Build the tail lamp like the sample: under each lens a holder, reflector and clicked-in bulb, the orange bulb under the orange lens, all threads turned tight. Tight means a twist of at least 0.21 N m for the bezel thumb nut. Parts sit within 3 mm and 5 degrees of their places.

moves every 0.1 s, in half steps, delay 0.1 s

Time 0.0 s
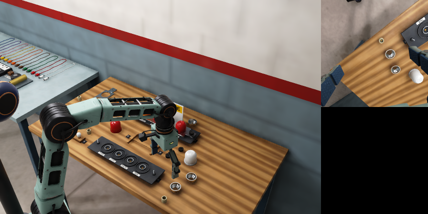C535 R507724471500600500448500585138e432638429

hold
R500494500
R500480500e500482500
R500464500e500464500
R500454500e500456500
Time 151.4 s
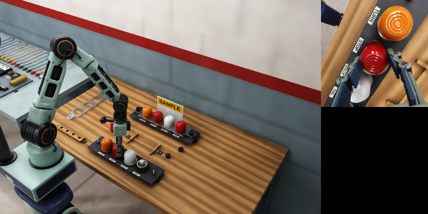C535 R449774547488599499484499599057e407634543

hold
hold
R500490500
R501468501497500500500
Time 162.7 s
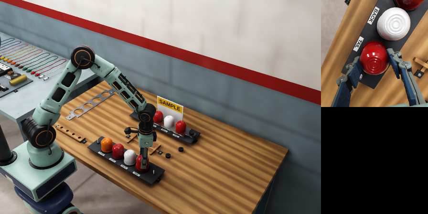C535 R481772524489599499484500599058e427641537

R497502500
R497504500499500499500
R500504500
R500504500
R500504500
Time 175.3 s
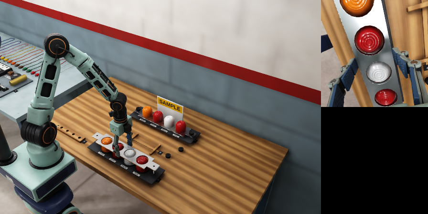C535 R457768541500600501558499581079e401630540

R503500500
R500500497
R499500496
hold
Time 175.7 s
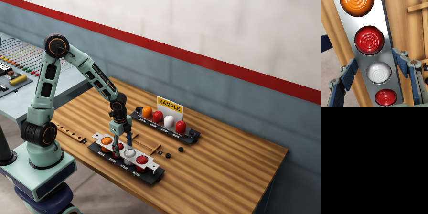C535 R457768541500600501558499581079e402630540

R501500501
hold
hold
R500500500
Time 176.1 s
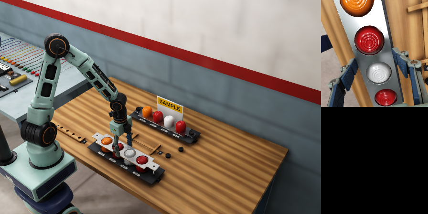C535 R457769541500600501558499581079e402630540

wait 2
R499500499
R499504499
R500506500
hold
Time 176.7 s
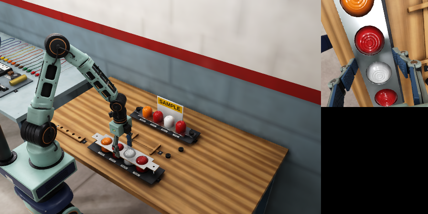C535 R457769541500600501558499581079e402630540

hold
hold
R500502500499500499500
R500508500
R499514499
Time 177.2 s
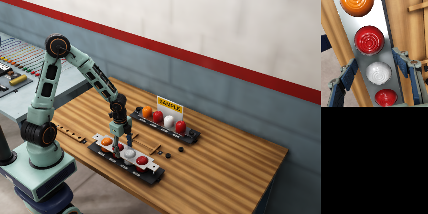C535 R457770541501600500558499581079e402630540

R499518499
R500520500
R500520500
R500520500
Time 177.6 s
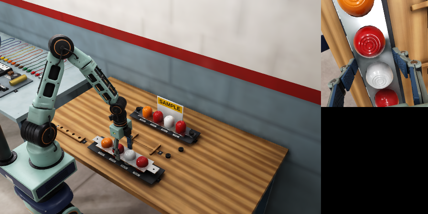C535 R457775541501600500558499581079e406633543

R500520500
R500518500
R500512500
R500506500
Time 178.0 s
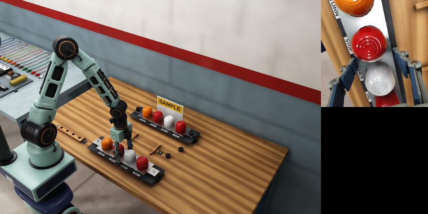C535 R457779541501600500558499581079e408635544

hold
hold
R500502500499500499514
hold
hold
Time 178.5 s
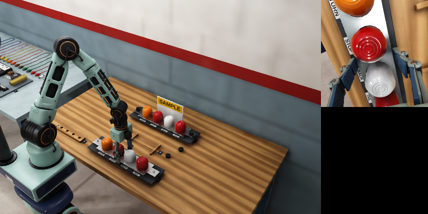C535 R457779541500600500558500581082e409635544

R500500500
hold
hold
R500484500e486494502
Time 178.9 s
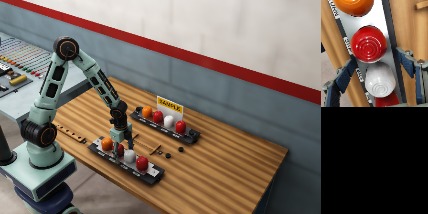C535 R457779541501600500558499581094e409635544

R500458500e465482494
R501432501499498501500
R503412500499492501500
R515406502500486500460
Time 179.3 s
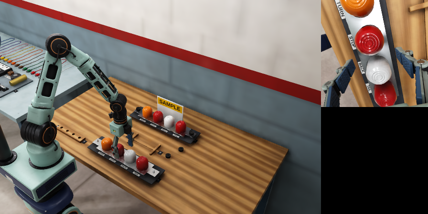C535 R457768541501600500557500582094e402631542

R538410504500480500460
R563434508499476501460
R586466512499474501460
R597496513499474501470
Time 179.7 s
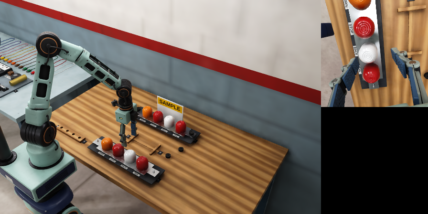C535 R470751543501600500541500591063e400628536

R600518513500476500500
R596534511500476500500
R593546511500474500500
R589554512501476499500
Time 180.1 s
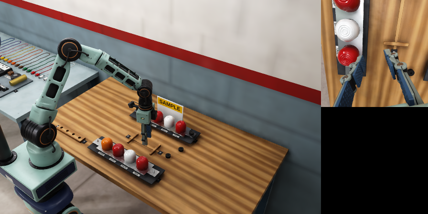C535 R491757545499600499523501597046e418639545

R584560511501476499500
R576564510501476499500
R566564508503478497500
R552560507503480497500
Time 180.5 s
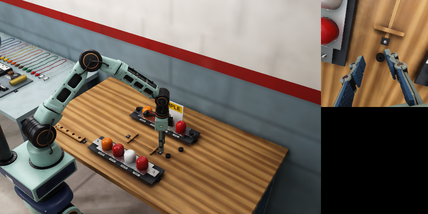C535 R506769547499600499507501600047e431650547

R534554505500484497500
R517538504500490497500
hold
hold
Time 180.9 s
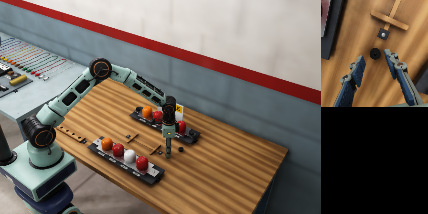C535 R512779548499600500497500600047e440660547

hold
R500500500
R500508500
R500522503e504514510
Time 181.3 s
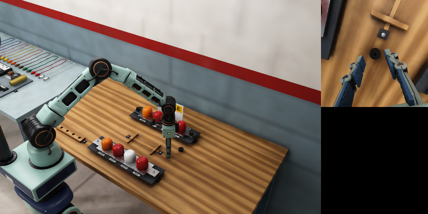C535 R512779548500600500497500600046e440659547

R500530503
R500528503
R500520500
R500510500
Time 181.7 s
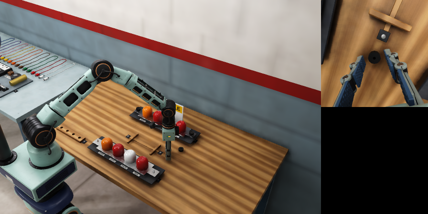C535 R512784549500600500497500600047e441663548

hold
R500500500
R500500500500500500474
hold
hold
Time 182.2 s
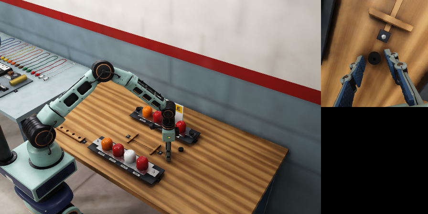C535 R512785549500600500497500600043e441663548

hold
hold
hold
R500500500500500500492
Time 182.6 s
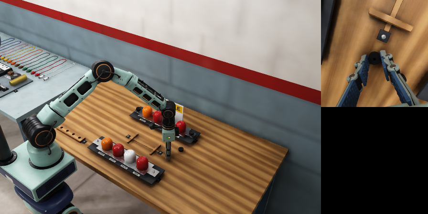C535 R512785549500600500497500600027e441663548

hold
hold
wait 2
R499484499500492500500
R499468499500482500500
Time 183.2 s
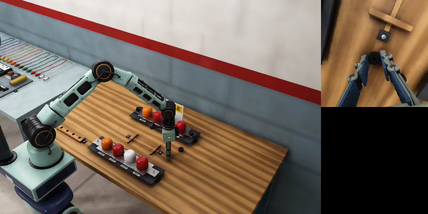C535 R512785549500600500497500600027e441663548

R499462499500474500500
R500464500500468500500
R500466497500464500500
R499466496500466500500
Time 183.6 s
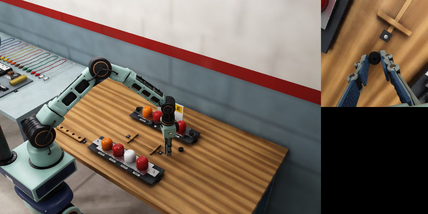C535 R512778549500600500478500598027e439658546

R496464493500466500500
R496466493499466501500
R496466493499464501500
R494470490501466501500
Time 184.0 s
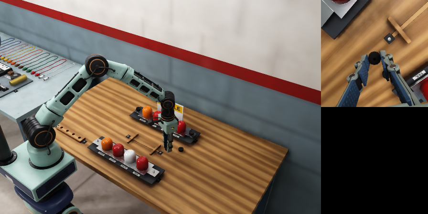C535 R511769547500600500450500587027e437652541

R494470487501466501500
R494470484500464500500
R491472481500466500500
R488474481500466500500
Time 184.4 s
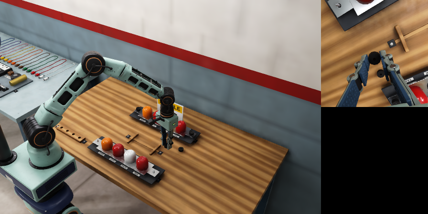C535 R510762544500600500429500570027e435646536

R487478477500464500500
R487480474499466501500
R487486474499466501500
R488490471500466500500
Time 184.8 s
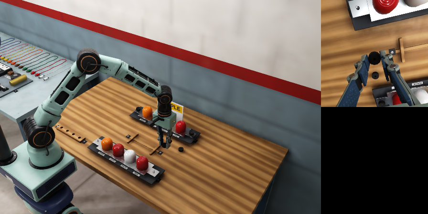C535 R507758539500600500414500552027e433643532

R485494471500466500500e488484481
R485496468500464500500e490486482
R483500469500466500500
R483504469499466501500
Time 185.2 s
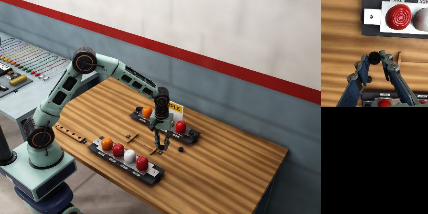C535 R504756533500600500404500527027e430639527

R486506469499466501500
R485510471500466500500
R485512471500466500500
R485512471500464500500
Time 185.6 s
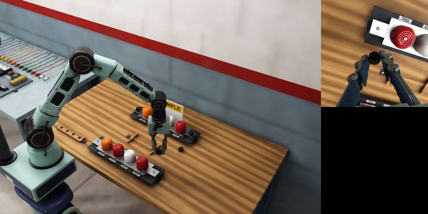C535 R501758526500600500400500501027e429637522

R486516472501464501500
R487518474500466500500
R489520475500466500500
R487522477500466500500
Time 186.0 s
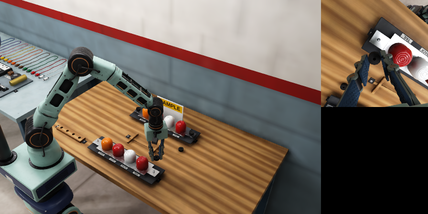C535 R498761520500600500404500474027e430636517

R489524478500466500500
R491526481500466500500
R494528487500466500500
R495528491500470500500
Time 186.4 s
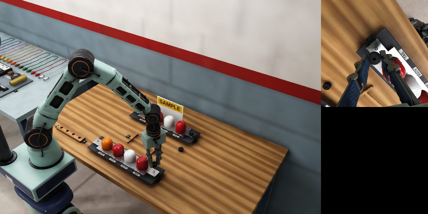C535 R495767515500600500414500449027e432636513

R498518494500482500500
R499506499500494500500
hold
hold
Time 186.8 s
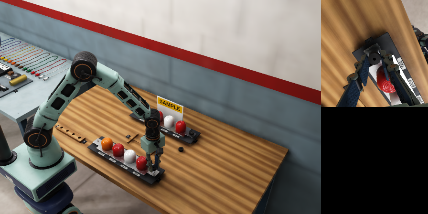C535 R495771514500600500422500437027e434638511

R501502499
R500506497
R499510499
R500510500
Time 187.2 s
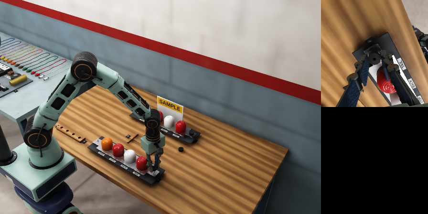C535 R495772513500600500422500437027e434638511

hold
R500502500
hold
hold
R500506500
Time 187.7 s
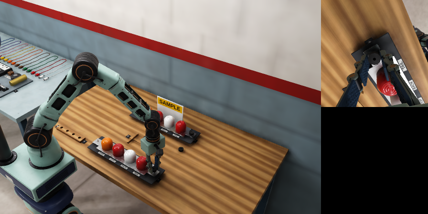C535 R495773513500600500422500437027e435639512

R500510500
R500510500
R500508500500506500500
R500504500500544500500
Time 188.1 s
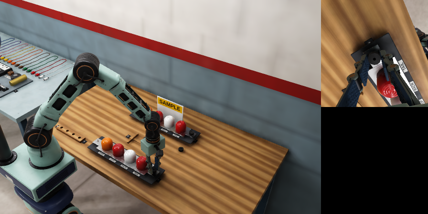C535 R495774514500600500422500437027e435639512

R500502500500584500500
R500502500500600500500e498506540
R499502499500606500500
R499502499500604500500
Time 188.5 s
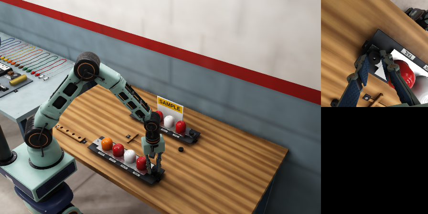C535 R495775514500600500401500485027e435640517

R499502499500604500500
R499502499499606501500
R499502499499604501500
R499502499500604500500e498514542
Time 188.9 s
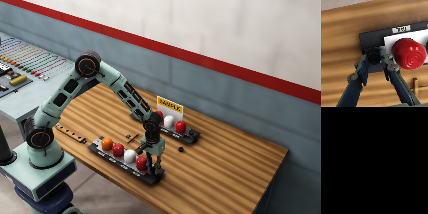C535 R495775514500600500426500567027e434642526

R499502499500604500500
R499502499499604501500
R499502499499604501500
R499502499500604500500
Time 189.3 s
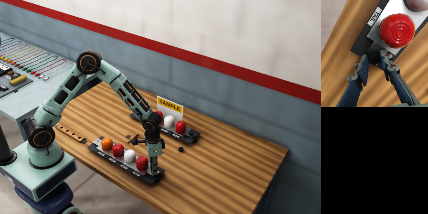C535 R495775514500600500486500599027e434644533

R499502499500602500500
R499504499500604500500
R499504499500604500500e498526542
R499504499500606500500
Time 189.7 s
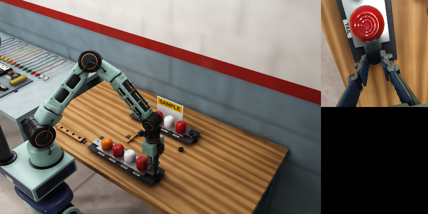C535 R495775514500600500560500580027e433648541

R499504499500604500500
R499504499500602500500
R499504499500602500500
R499504499500604500500e498534537
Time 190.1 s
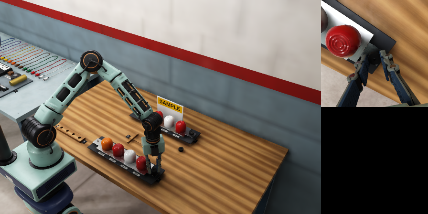C535 R495775514500600500599500512027e432654549

R499504499499606501500
R499504499499604501500
R500504497500604500500
R500504497499604501500
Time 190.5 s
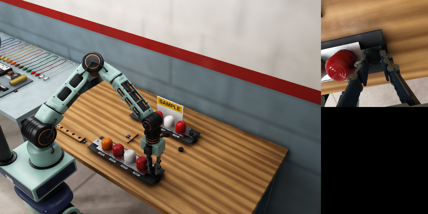C535 R495775514500600500578500438027e432660556

R500504497499602501500e500536530
R500504497500606500500
R500504497500598500500
R500504497499560501500
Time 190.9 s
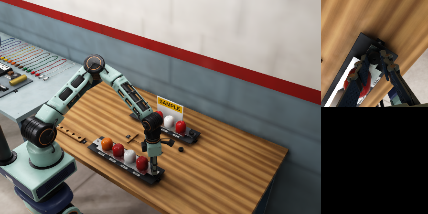C535 R495775514500600501510501401027e432667562

hold
hold
hold
R500500500500500500500
hold
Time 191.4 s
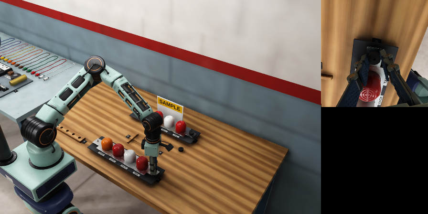C535 R495775514500600500484500401027e432669563

hold
hold
R500500500500500500510
R500500500500500500508
hold
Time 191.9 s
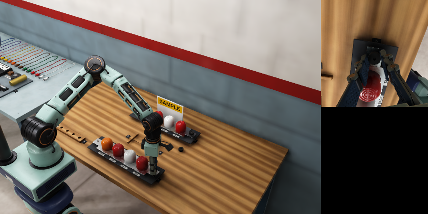C535 R495775514500600500483500401029e432669563

hold
R500502500500482500500
R500502497500442500500
R500502497500408500500
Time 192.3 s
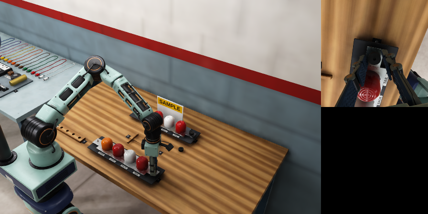C535 R495775514500600500489500401035e432668563

R499502499500398500500e500474482
R500500500500394500500
R500500500500396500500
R500498500500394500500
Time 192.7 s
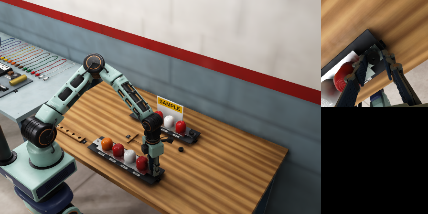C535 R495775514500600500558500419035e432663558

R500500500500394500500e500472473
R500500500500394500500
R500500500500394500500
R500498500500396500500
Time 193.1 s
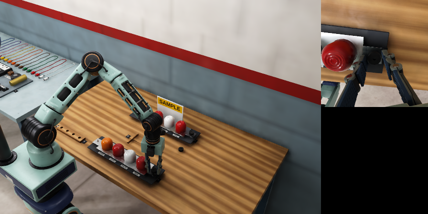C535 R495775514500600500600500497035e433654549

R499500501500398500500e503478470
R500500500500396500500
R500500500500394500500
R500500500500396500500
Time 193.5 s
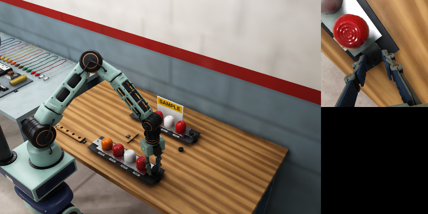C535 R495775514500600500579500562035e433650544

R500500500500396500500
R500500500499396501500
R500498500499396501500e502488469
R501500501500396500500
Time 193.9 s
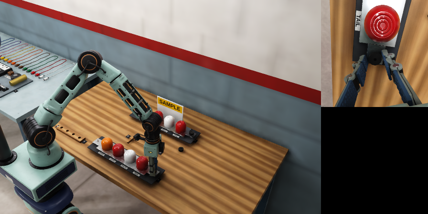C535 R495775513500600500511500599035e434645535

R500500500501396501500
R500500500501394501500
R500500500500396500500
R499500501500394500500e502490469
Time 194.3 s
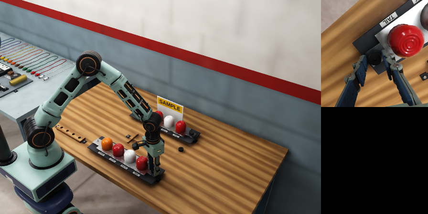C535 R495775513500600500437500577035e435643527

R500498500500398500500
R500500500500398500500
R500500500500396500500
R500500500501394501500
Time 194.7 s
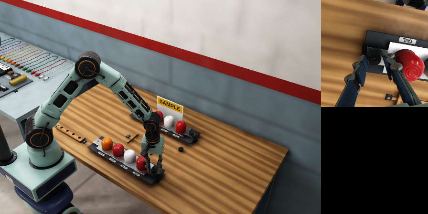C535 R495775513500600500400500509035e435641519

R500500500501394501500
R500500500500396500500
R499500501501396499500e502498472
R499500501501396499500
